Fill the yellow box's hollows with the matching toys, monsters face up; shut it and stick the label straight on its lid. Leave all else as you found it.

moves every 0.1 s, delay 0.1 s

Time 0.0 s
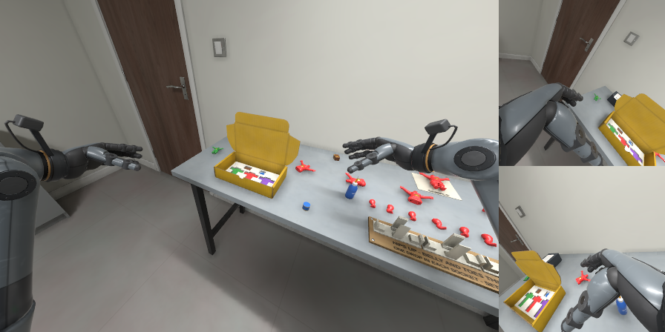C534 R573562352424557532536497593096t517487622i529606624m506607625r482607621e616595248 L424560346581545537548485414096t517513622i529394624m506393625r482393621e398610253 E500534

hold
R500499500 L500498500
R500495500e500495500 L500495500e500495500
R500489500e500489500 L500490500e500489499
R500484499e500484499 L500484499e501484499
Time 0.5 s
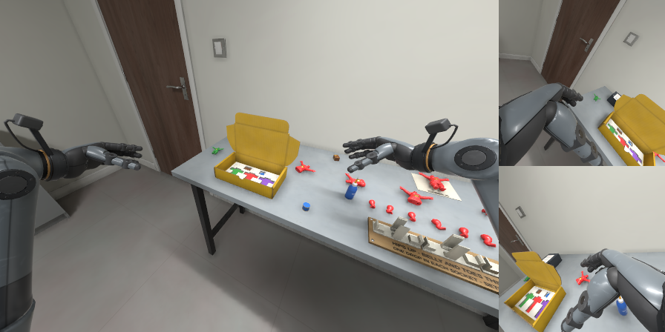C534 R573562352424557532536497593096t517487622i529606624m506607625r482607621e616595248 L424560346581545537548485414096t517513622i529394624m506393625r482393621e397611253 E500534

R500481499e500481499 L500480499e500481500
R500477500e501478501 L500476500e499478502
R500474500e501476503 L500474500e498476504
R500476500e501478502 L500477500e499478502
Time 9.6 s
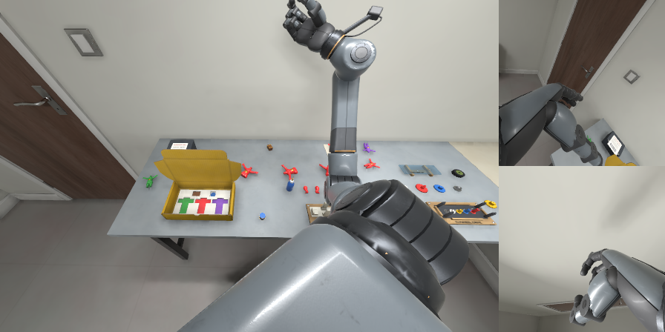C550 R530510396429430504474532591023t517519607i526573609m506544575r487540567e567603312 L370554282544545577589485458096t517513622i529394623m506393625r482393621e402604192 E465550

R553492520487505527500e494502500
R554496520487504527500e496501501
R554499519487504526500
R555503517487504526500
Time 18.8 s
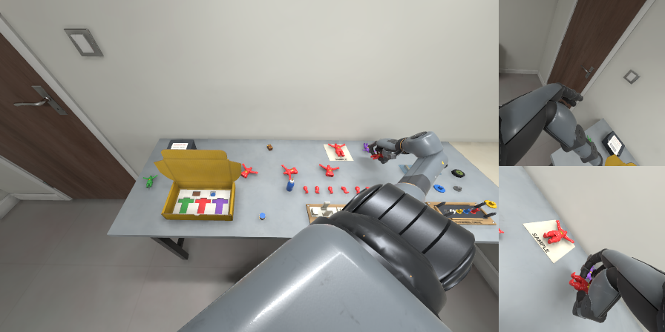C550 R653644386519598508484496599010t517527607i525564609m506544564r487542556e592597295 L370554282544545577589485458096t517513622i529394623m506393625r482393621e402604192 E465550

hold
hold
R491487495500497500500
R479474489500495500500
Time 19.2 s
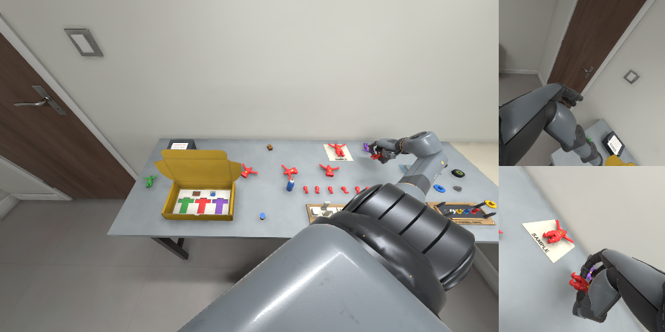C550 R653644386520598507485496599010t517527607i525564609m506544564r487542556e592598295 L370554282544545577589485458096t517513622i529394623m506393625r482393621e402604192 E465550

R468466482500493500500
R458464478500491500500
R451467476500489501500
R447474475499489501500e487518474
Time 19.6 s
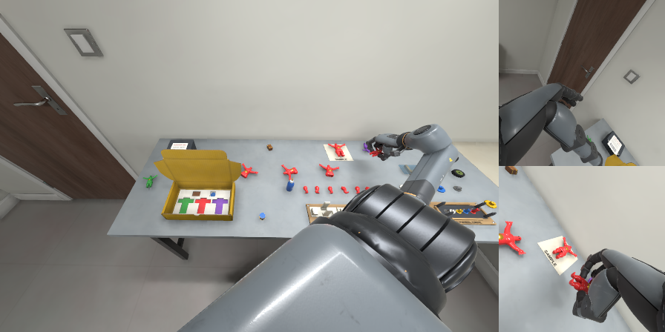C550 R640631379520598510475495597010t517527607i525564609m506544564r487542556e589605285 L370554282544546577589485458096t517513622i529394623m506393625r482393621e402604192 E465550

R443483474499489501500
R441489474499489501500
R439492473500488501500
R439493473500488501500
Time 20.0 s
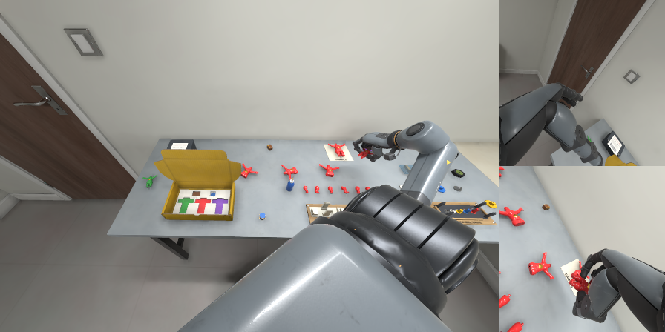C550 R616623368518598512460496591010t517527607i525564609m506544564r487542556e583613272 L370554282544546577590485458096t517513622i529394623m506393625r482393621e402604192 E465550

R439494473499489501500e479512476
R439494473499489501500e481509476
R439494474499488501500e497499467
R439495475500488501500e515487460
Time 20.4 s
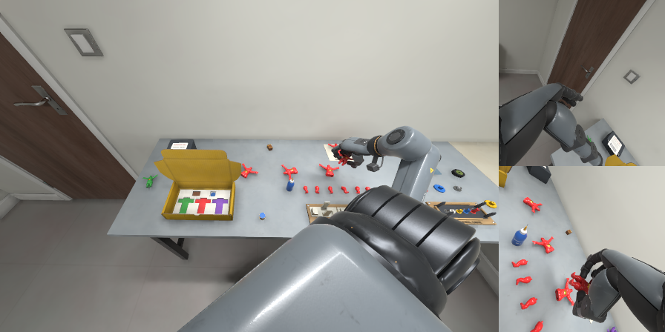C550 R590620357516598515445496583010t517527607i525564609m506544564r487542556e574618261 L370554282544546577590485458096t517513622i529394623m506393625r482393621e402604192 E465550

R439497475500488501500e519483463
R438499475499488501500e514485472
R437500478499488501500e509490481
R437501480500488501500e509491488
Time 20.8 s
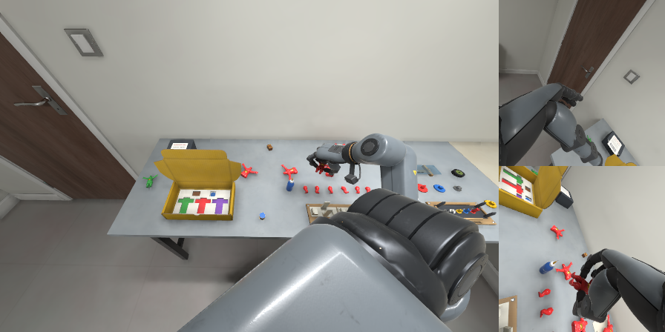C550 R563619347513598517431496573010t517527607i525564609m506544564r487542556e580612246 L370554283544545577589485458096t517513622i529394623m506393625r482393621e402604192 E465550

R436503480500488501500e504496495
R437504481500488501500e497503502
R442503483500489501500e493507507
R447503485500490501500e501503513
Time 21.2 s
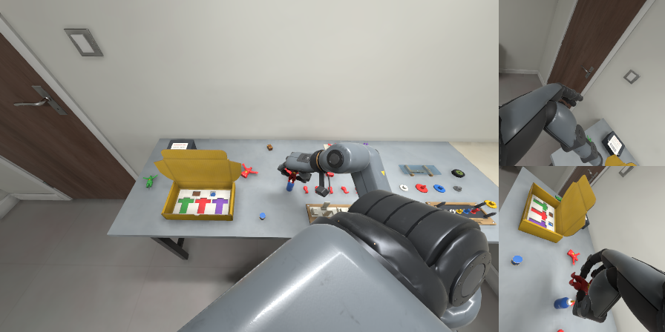C550 R536620338510598519420496560010t517527607i525564609m506544564r487542556e581610244 L370554282544545577589485458096t517513622i529394623m506393625r482393621e402604192 E465550

R447503487500491501500e526490530
R443506487500490501500e528490543
R439508487500490501500e499507541
R437509489499490501500e475520537
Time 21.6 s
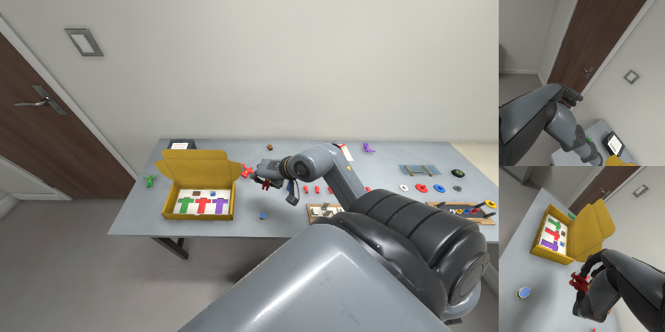C550 R512622332507598520412496548010t517527607i525564609m506544564r487542556e588609256 L370554283544545577589485458096t517513622i529394623m506393625r482393621e402604192 E465550

R436509491499491501500e467521537
R437511493500492501500
R439512496500492501500
R439513498500492501500
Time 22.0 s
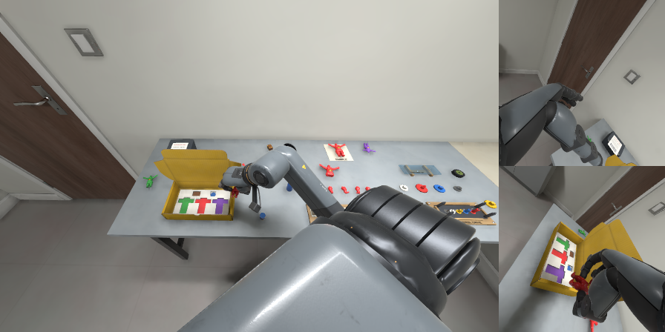C550 R485626328504598520407496536010t517527607i525564609m506544564r487542556e575617272 L370554282544545577590485458096t517513622i529394623m506393625r482393621e402604192 E465550

R440514498500493501500
R442517498500494500500
R452521499500495500500
R471526500500496501500
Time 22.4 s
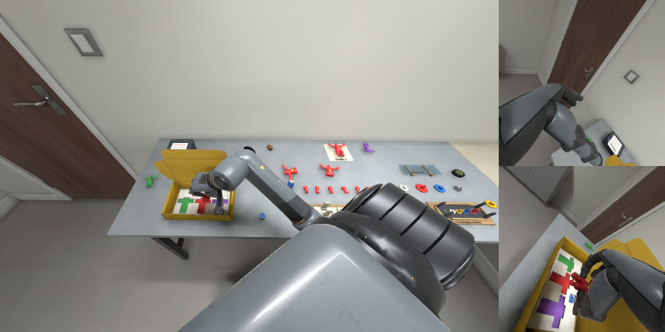C550 R460633327502598520404497526010t517527607i525564609m506544564r487542556e557621283 L370554282544546577590485458096t517513622i529394623m506393625r482393621e402604192 E465550

R488524500t502503499m500501500r500501500
R497513500
Rt502503499i500495499
Rt500502499i500498500
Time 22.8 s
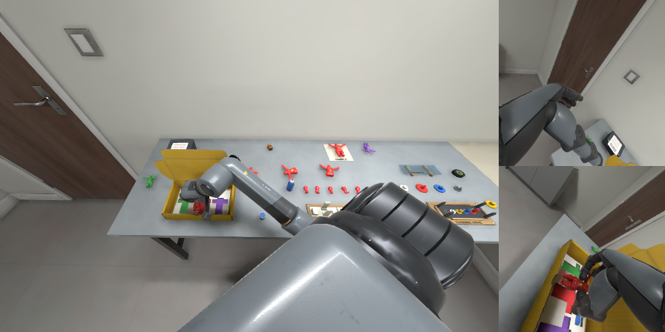C550 R451641327501598520403496523008t518528607i525561608m506545564r486543556e552622283 L370554282544546577589485458096t517513622i529394623m506393625r482393621e402604192 E465550

Rt499501499i500499500m500500502r500499502
Rm500499503r500499503
Rm500499504r500499503
Ri500498499r500499502
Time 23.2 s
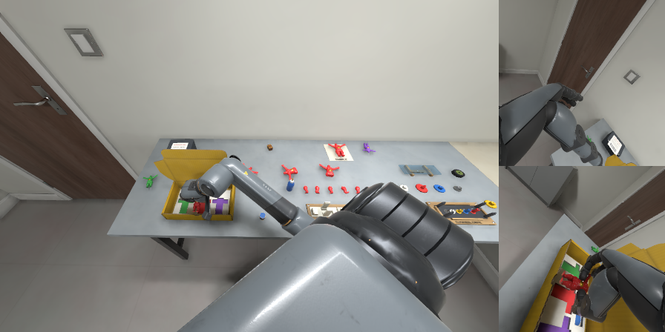C550 R451641327501598520403496523008t517528607i525561608m506544566r487542559e553622283 L370554282544545577589485458096t517513622i529394623m506393625r482393621e402604192 E465550

hold
R500504504499500500500
R499512512496500500500
R498520516494499500500
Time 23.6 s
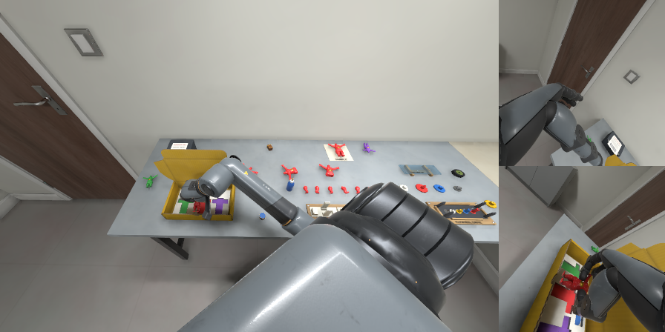C550 R451643328501598519403496523007t517528607i525561608m506544568r487541560e552622284 L370554282544545577589485458096t517513622i529394623m506393625r482393621e402604192 E465550

R498524513494499500500
R499524509
R500521504499500500500e503499501
R500517500
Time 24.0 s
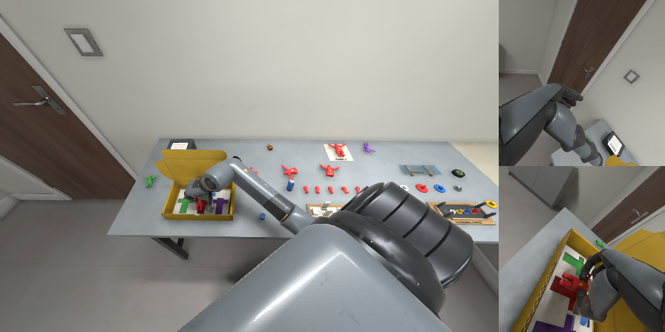C550 R451651333501599513403498522007t517528607i525561608m506544568r487541560e551622285 L370554282544546577589485458096t517513622i529394623m506393625r482393621e402604192 E465550

R500513500
R500508500500500501500
hold
hold
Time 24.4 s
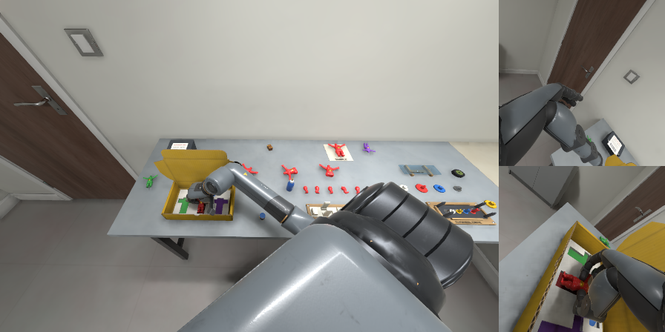C550 R451658333500599512403497522007t517528607i525561608m506544568r487541560e552622284 L370554282544545577589485458096t517513622i529394623m506393625r482393621e402604192 E465550

hold
hold
hold
Rt500500501r500500501
Rt500500501i500499500r500500501
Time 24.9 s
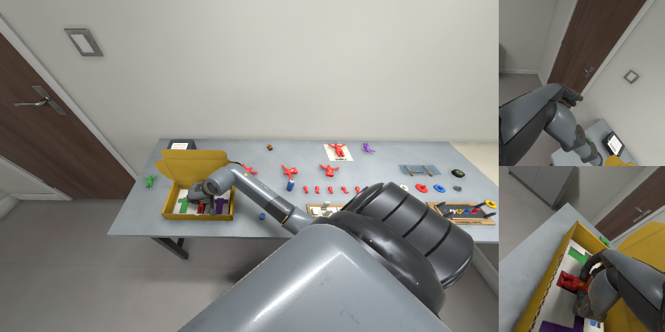C550 R451658333500599512403497522007t517528607i525561608m506544568r487541560e552622284 L370554282544545577589485458096t517513622i529394623m506393625r482393621e402604192 E465550

Rt500499500i500501500r500500499
Rt500498499i500502500r500500499
Rt500497500i500503500
Rt500496500i500505500m500500501r500500501
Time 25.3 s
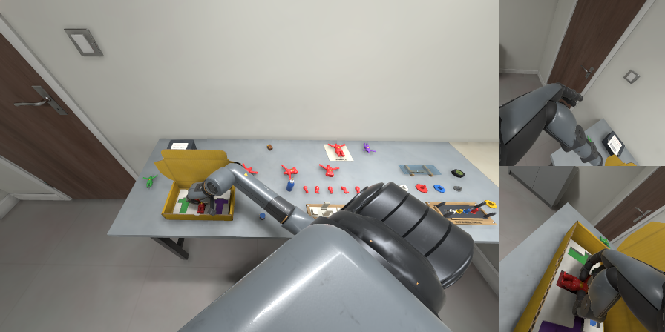C550 R451657333500599512403497522009t517527607i525562608m506544568r487541560e552622284 L370554282544545577589485458096t517513622i529394623m506393625r482393621e402604192 E465550

Rt500496500i501507500m500500503r500499503
Rm500500505r500499505
Rm500500505r500499505
hold
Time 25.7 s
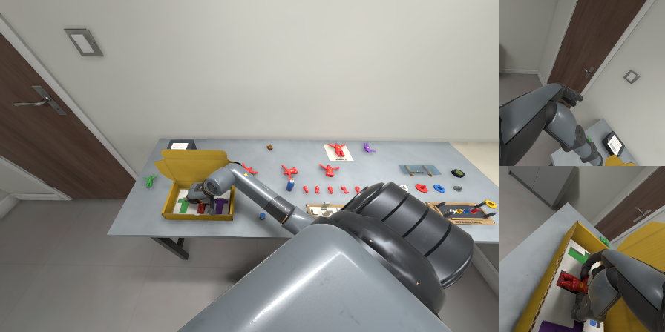C550 R451657333500599512403497522017t517523607i526569608m506544572r487540564e552622284 L370554282544545577589485458096t517513622i529394623m506393625r482393621e402604192 E465550

Rm500500502r500500502
Rt500500501
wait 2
R500497500
R500491500
R501481499
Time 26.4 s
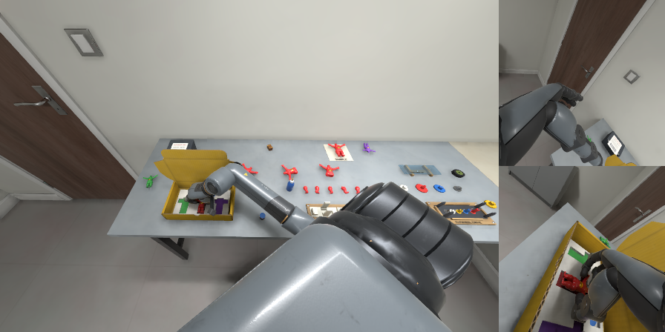C550 R451657333500599512403497522018t517522608i526570608m506544575r487540566e552622284 L370554282544545577589485458096t517513622i529394623m506393625r482393621e402604192 E465550

R501470496
R500464495i500500501
R500466495
R500474497
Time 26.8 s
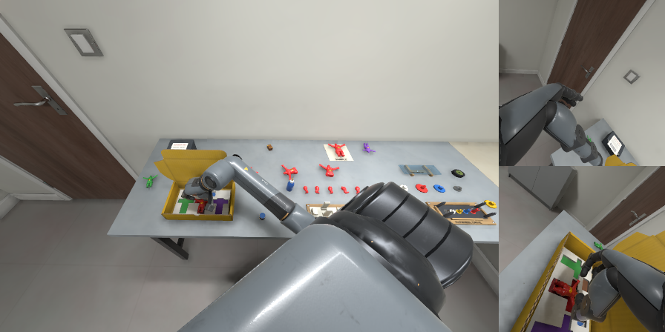C550 R451646332500599512403497522018t517522608i526570609m506544575r487540566e551622286 L370554282544545577589485458096t517513622i529394623m506393625r482393621e402604192 E465550

R500487498
hold
hold
hold
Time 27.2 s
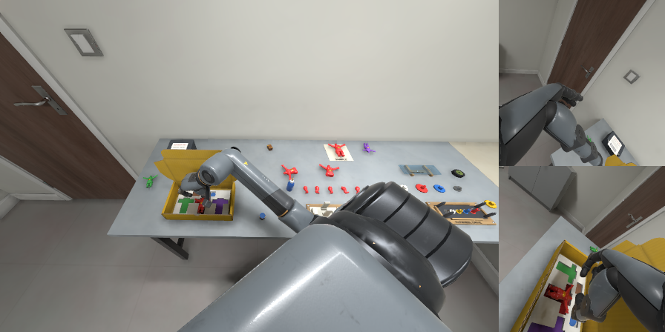C550 R451639331500599512403497522018t517522608i526570609m506544575r487540566e550621287 L370554282544545577589485458096t517513622i529394623m506393625r482393621e402604192 E465550

hold
Ri500501501
Rt500496507i500508509
Rt500484514i502520515
Rt500471514i502526513
Rt500472507i502525505
Rt500480500
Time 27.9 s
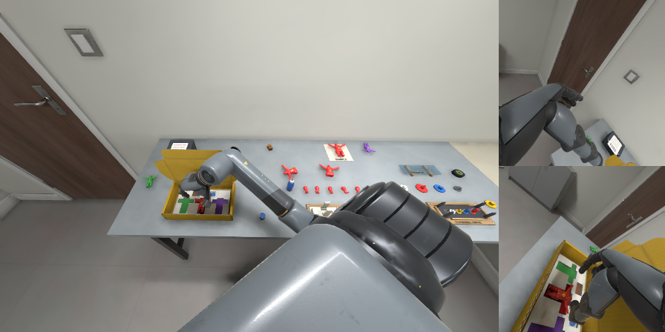C550 R451639331500599512403497522043t517507622i528590624m506544575r487540566e550621287 L370554282544545577589485458096t517513622i529394623m506393625r482393621e402604192 E465550

Ri501507499
hold
hold
hold
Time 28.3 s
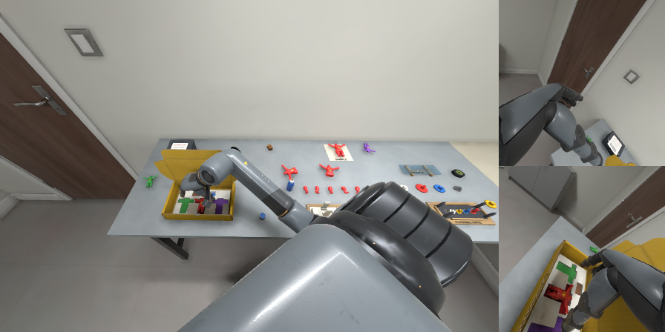C550 R451639331500599512403497522070t516488622i529604624m506544575r487540566e550621287 L370554282544545577589485458096t517513622i529394623m506393625r482393621e402604192 E465550

hold
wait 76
R507488498500501503500t500511502i499495501
R514476496501502507500t500517502i499489501
R523464493502502512500t500516501i499490500
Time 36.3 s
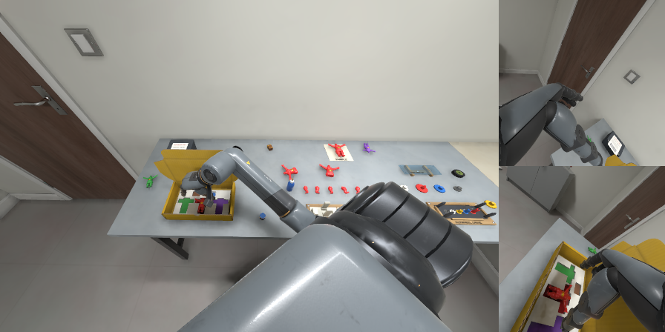C550 R453635330497599513403494523062t517493623i528599626m506544575r487540566e551621287 L370554282544545577589485458096t517513622i529394623m506393625r482393621e402604192 E465550

R529457493502503515500t500511500i499493499
R537457496502503518500t500510500i499493499
R542461501503504521500t500507500i499490500
R548469507503504522500t500506500i499489500
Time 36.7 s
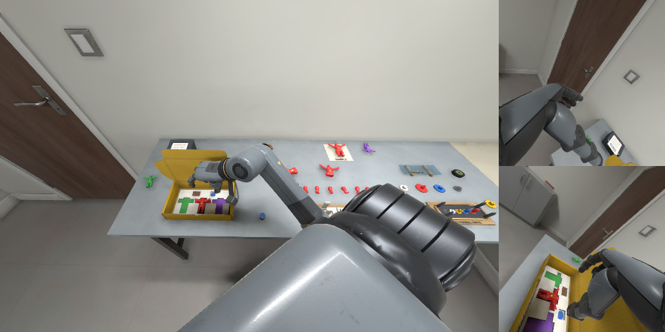C550 R465617328474595517408470526040t517509624i527588625m506544575r487540566e563621277 L370554282544545577589485458096t517513622i529394623m506393625r482393621e402604192 E465550

R552477512503504523500i499495500
R555483516503505524500i500496500
R555487520503505524500i500497500
R554490521503505524500t500502500
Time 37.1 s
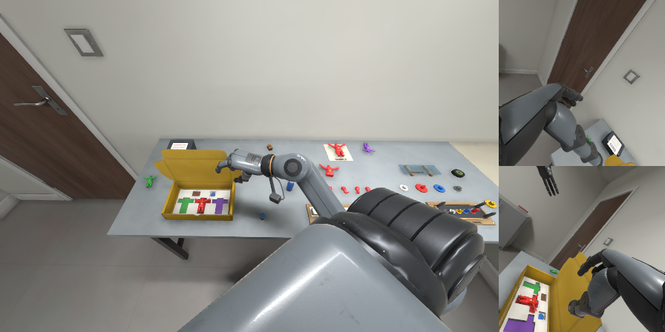C550 R486607333445580523426440530031t517513624i526579625m506544575r487540566e577615254 L370554282544545577589485458096t517513622i529394623m506393625r482393621e402605192 E465550

R551491520503505522500t500501500i500497500e498492470
R541493516503505518500t500506499i499493499m500500498r500500498e503493483
R530496512502504513500t500501500i500499500m500500501r500500501e503496491
R516499507501502507500i500502500m500500501r500500501e500499496
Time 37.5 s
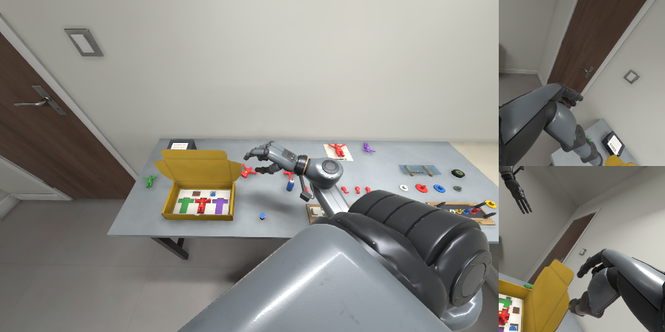C550 R505602341426560530448420531025t517517623i526573625m506544574r487540565e578611241 L370554282544545577589485458096t517513622i529394623m506393625r482393621e402604192 E465550

Re500499499
hold
hold
hold
